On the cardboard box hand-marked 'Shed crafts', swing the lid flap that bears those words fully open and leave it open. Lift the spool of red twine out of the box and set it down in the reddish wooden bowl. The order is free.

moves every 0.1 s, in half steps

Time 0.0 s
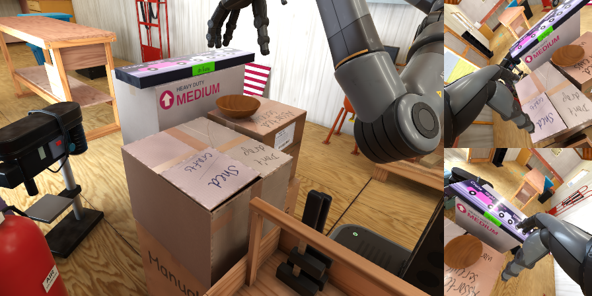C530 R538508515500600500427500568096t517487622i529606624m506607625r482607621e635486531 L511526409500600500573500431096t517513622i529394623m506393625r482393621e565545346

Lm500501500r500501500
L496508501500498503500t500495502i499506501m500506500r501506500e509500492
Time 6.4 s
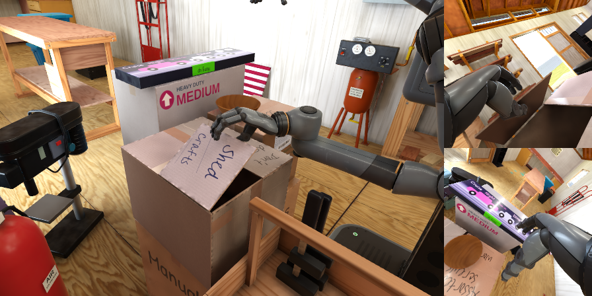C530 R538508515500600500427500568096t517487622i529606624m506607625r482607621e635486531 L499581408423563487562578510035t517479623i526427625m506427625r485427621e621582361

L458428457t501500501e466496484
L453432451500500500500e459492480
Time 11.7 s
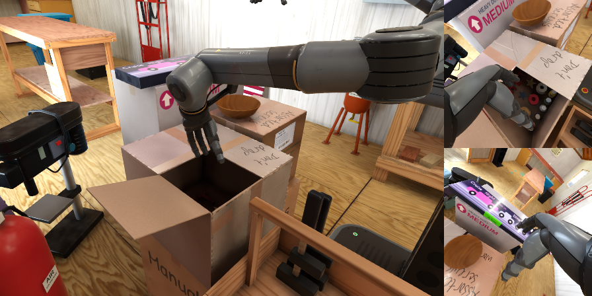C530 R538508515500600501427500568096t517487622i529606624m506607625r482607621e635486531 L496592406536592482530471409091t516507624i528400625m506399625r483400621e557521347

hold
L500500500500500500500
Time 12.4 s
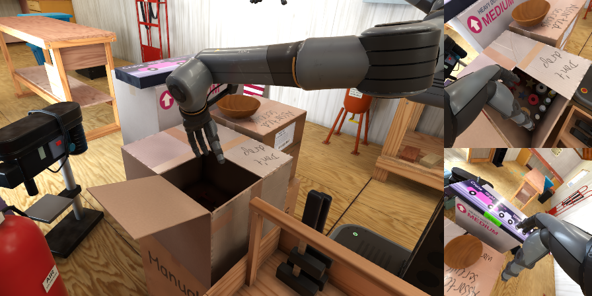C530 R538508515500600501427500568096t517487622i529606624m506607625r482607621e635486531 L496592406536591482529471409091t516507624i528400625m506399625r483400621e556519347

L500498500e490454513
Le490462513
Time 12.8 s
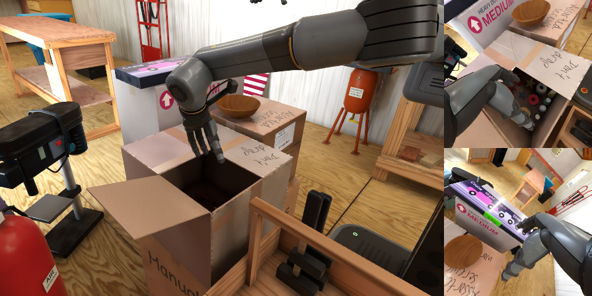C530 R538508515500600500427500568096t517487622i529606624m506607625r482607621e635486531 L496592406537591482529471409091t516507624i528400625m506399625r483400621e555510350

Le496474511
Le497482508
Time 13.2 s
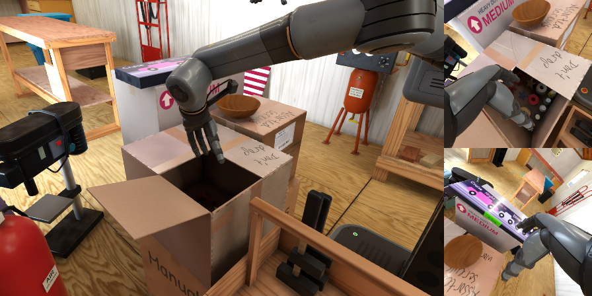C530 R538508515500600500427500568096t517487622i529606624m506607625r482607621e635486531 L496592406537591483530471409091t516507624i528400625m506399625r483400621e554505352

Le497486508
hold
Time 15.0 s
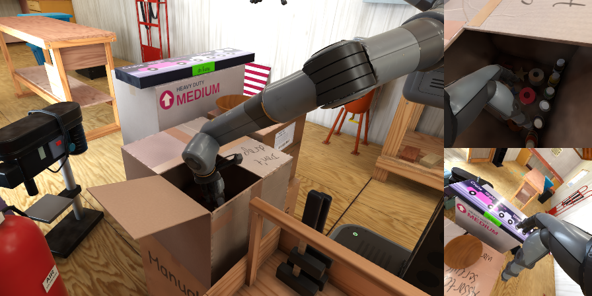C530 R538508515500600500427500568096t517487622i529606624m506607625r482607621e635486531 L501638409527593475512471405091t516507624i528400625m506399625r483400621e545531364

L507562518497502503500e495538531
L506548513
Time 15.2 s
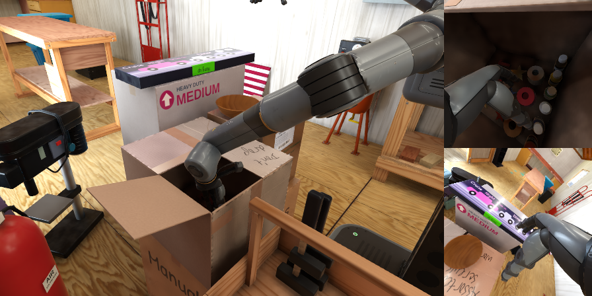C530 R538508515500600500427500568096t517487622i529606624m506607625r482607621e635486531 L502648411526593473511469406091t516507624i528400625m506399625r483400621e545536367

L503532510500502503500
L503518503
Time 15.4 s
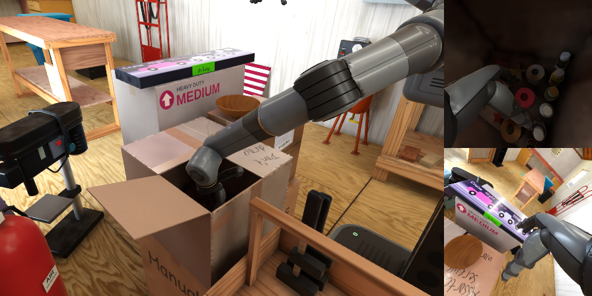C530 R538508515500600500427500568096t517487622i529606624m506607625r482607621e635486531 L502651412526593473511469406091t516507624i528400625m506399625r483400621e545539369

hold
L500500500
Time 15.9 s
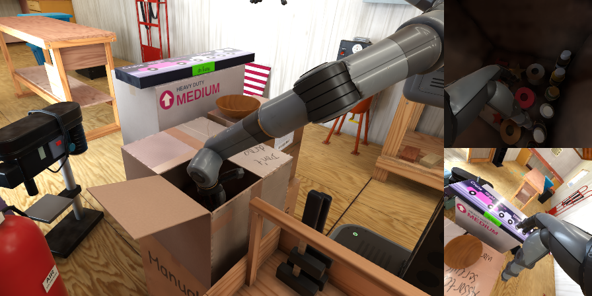C530 R538508515500600500427500568096t517487622i529606624m506607625r482607621e635486531 L502652413525593473511469405091t516507624i528400625m506399625r483400621e545539369

L505526503
L507536505
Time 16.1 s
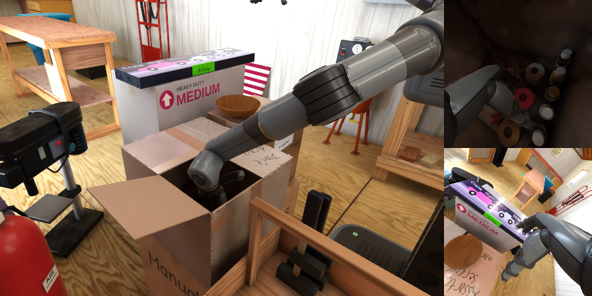C530 R538508515500600500427500568096t517487622i529606624m506607625r482607621e635486531 L503655413525593473511469405091t516507624i528400625m506399625r483400621e545542371

L505538506
L503536503
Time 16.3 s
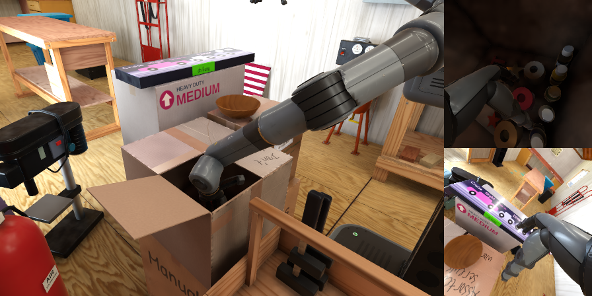C530 R538508515500600500427500568096t517487622i529606624m506607625r482607621e635486531 L503659414525593473511469405091t516507624i528400625m506399625r483400621e546545373

L501532502
L503532500500500500500
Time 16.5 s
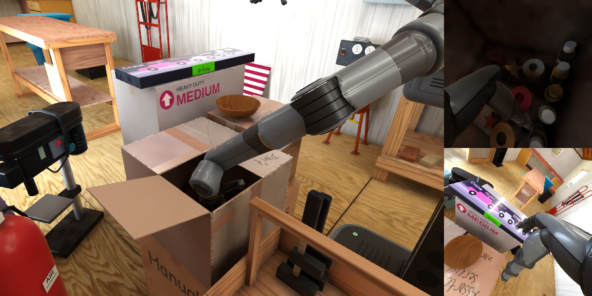C530 R538508515500600500427500568096t517487622i529606624m506607625r482607621e635486531 L503663414525593473511469405091t516507624i528400625m506399625r483400621e546549375

L502532499
L500528500
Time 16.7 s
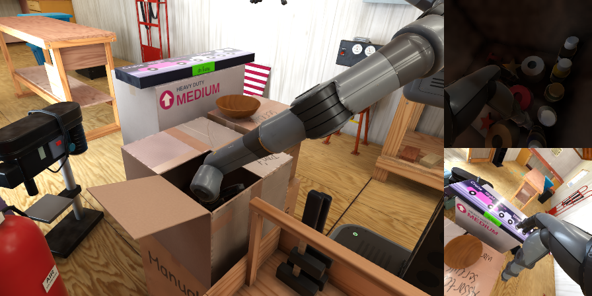C530 R538508515500600500427500568096t517487622i529606624m506607625r482607621e635486531 L504667414525593473511469405091t516507624i528400625m506399625r483400621e547552378

L500522500
L500512500
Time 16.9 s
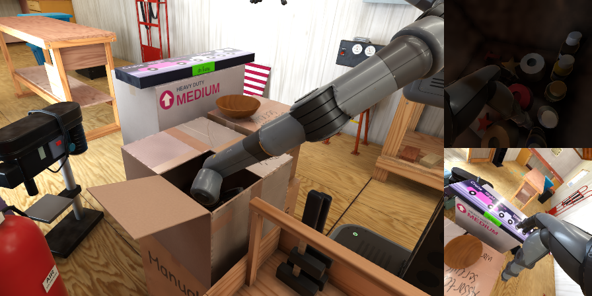C530 R538508515500600500427500568096t517487622i529606624m506607625r482607621e635486531 L504669414525593473511469405091t516507624i528400625m506399625r483400621e548554380

L500504500
L500500500
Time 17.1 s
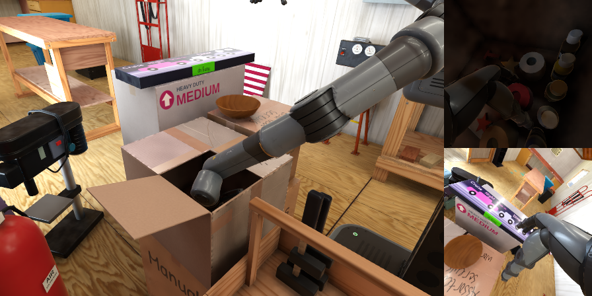C530 R538508515500600500427500568096t517487622i529606624m506607625r482607621e635486531 L504670414525593473511470405091t516507624i528400625m506399625r483400621e548555380

hold
Lt500497500i500502500m500502500r500501500
Lt500492500i499507500m500508500r501507500
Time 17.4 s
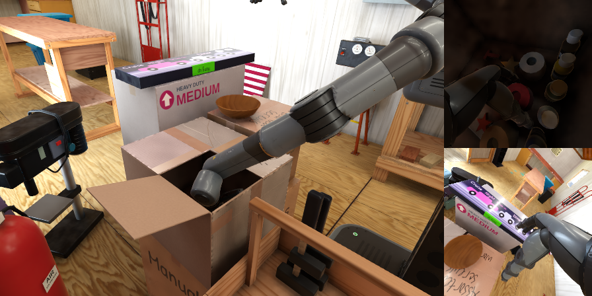C530 R538508515500600500427500568096t517487622i529606624m506607625r482607621e635486531 L504670414525593473511469405088t517505624i528402625m506400625r483400621e548555380

Lt500488500i499511500m500512500r501511500
Lt500489500i499510500m500512500r501511500
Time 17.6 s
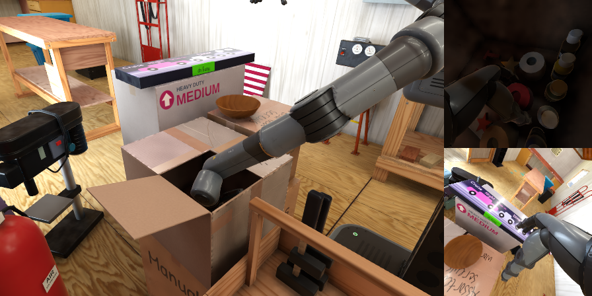C530 R538508515500600500427500568096t517487622i529606624m506607625r482607621e635486531 L504670414525593473511469405072t517498624i528409625m506408625r483408621e548555380

Lt500490500i499510500m500512500r501511500
Lt500498500i500499500m500500499r500505500
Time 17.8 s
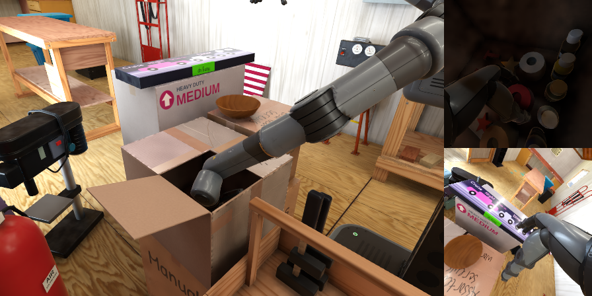C530 R538508515500600500427500568096t517487622i529606624m506607625r482607621e635486531 L504670414525593473511469405066t517495624i527414625m506412625r484414621e548555380

Lt500495500i501500500m500500499
Lt501487500i500503500m500502499
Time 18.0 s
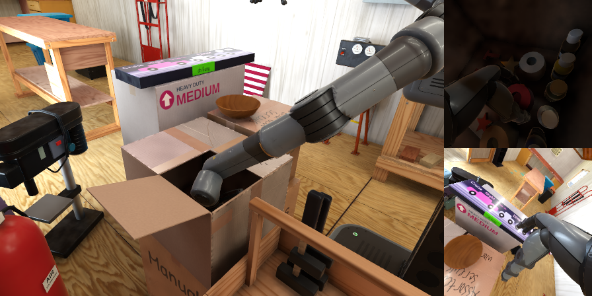C530 R538508515500600500427500568096t517487622i529606624m506607625r482607621e635486531 L504670414525593473511469405066t517494624i527412625m506410624r484415621e548555380

Lt501484500i499508500m500505500
Lm500506500
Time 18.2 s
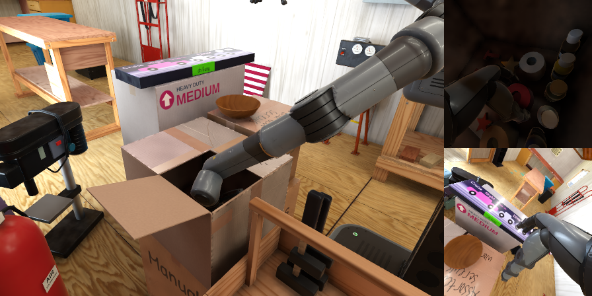C530 R538508515500600500427500568096t517487622i529606624m506607625r482607621e635486531 L504670414525593473511469405064t517491624i527412625m506410624r484415621e548555380

Lt501485499i499510500m500509500r500503500
hold
hold
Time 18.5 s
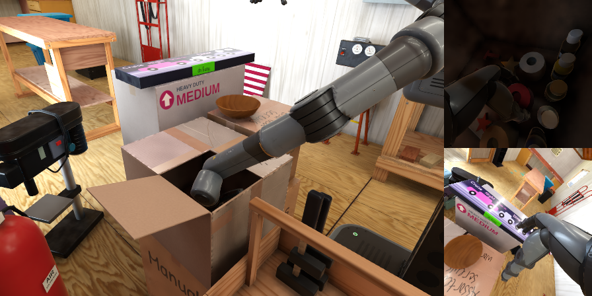C530 R538508515500600500427500568096t517487622i529606624m506607625r482607621e635486531 L504670414525593473511469405064t517492624i527413625m506411625r484417621e548555380

L500480500
L498460501
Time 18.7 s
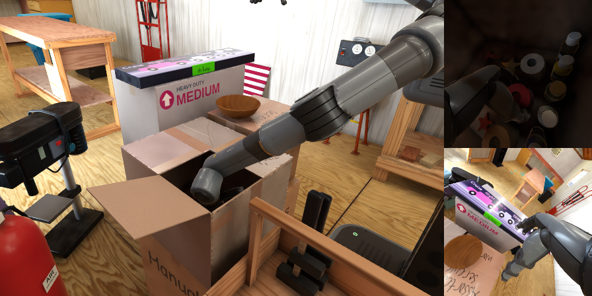C530 R538508515500600500427500568096t517487622i529606624m506607625r482607621e635486531 L503667414525593473511469405064t517492624i527413625m506411625r484418621e548553379

L497446500e484450466
L496434498
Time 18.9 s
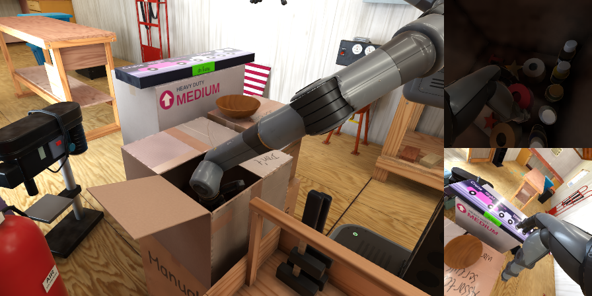C530 R538508515500600500427500568096t517487622i529606624m506607625r482607621e635486531 L503661414525593473511469405064t517492624i527413625m506411625r484418621e546548375

L492420494
L490412488502498499500
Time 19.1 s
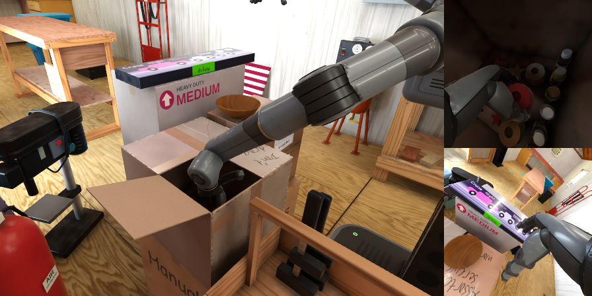C530 R538508515500600500427500568096t517487622i529606624m506607625r482607621e635486531 L502652413525593473511469405064t517492624i527413625m506411625r484418621e545541370

L489408481503496497500
L491406477505496496500
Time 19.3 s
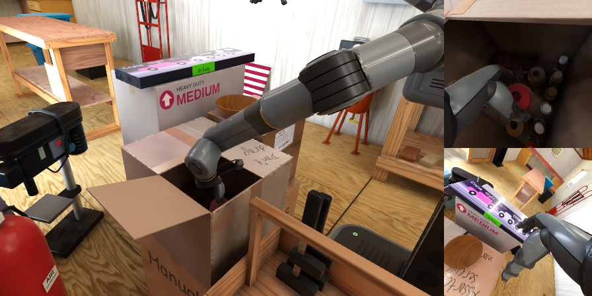C530 R538508515500600500427500568096t517487622i529606624m506607625r482607621e635486531 L501641410526593474512471405064t517492624i527413625m506411625r484418621e545534365

L492402478503496497500e506432466
L493402480503496497500e511428470
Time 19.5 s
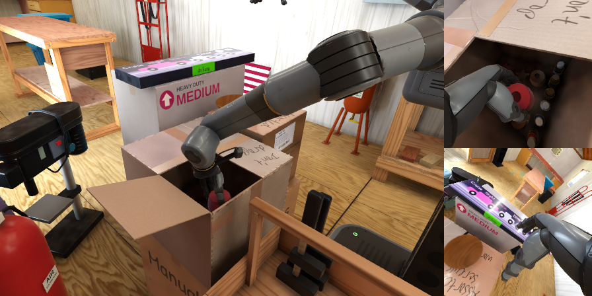C530 R538508515500600500427500568096t517487622i529606624m506607625r482607621e635486531 L500631408527593476513472405064t517492624i527413625m506411625r484418621e546526361

L494400487e512434474
L495396491502498499500e517432477
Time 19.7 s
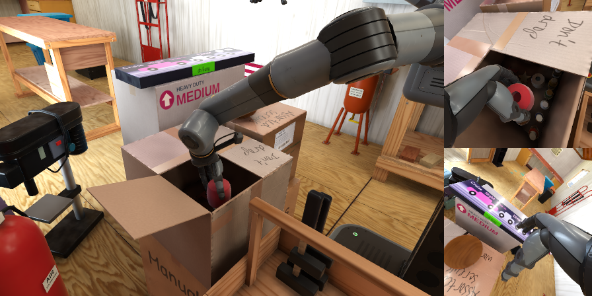C530 R538508515500600500427500568096t517487622i529606624m506607625r482607621e635485531 L500619407527593477514472405064t517492624i527413625m506411625r484418621e548518358

L499396496500498497500
L499394498
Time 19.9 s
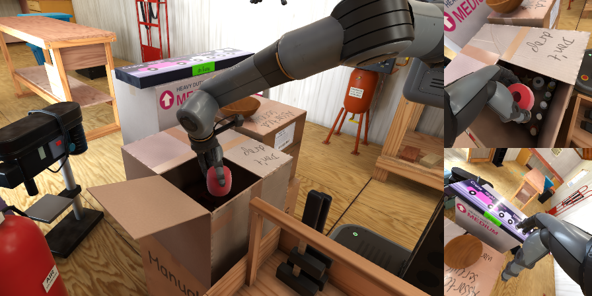C530 R538508515500600500427500568096t517487622i529606624m506607625r482607621e635486531 L500608406528593477514472405064t517492624i527413625m506411625r484418621e550511356

L500394503
L498394507
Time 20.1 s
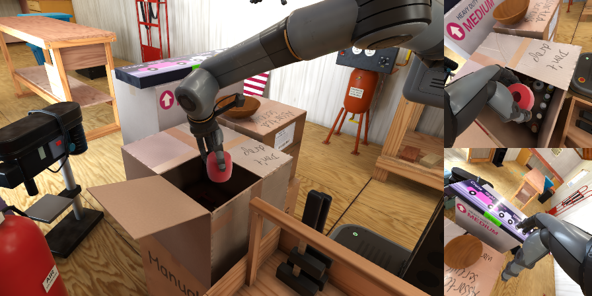C530 R538508515500600500427500568096t517487622i529606624m506607625r482607621e635486531 L500596406528593477514472405064t517492624i527413625m506411625r484418621e552505354

L501398520
L507404536
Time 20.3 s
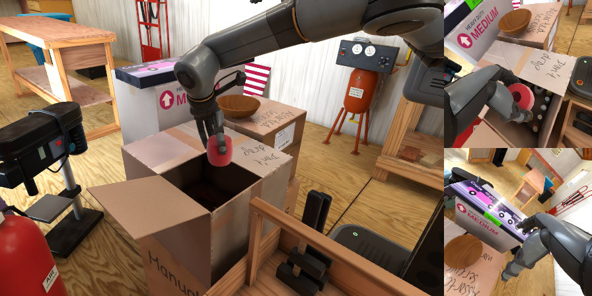C530 R538508515500600500427500568096t517487622i529606624m506607625r482607621e635486531 L500585409528593477514472405064t517492624i527413625m506411625r484418621e555500353

L512422561
L515442582
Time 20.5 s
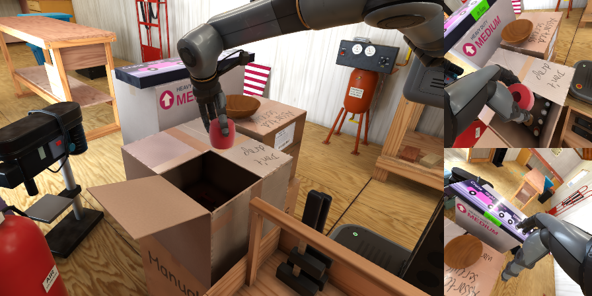C530 R538508515500600501427500568096t517487622i529606624m506607625r482607621e635486531 L502577416528593477514472405064t517492624i527413625m506411625r484418621e556498353

L516466596500502500500
L519484602
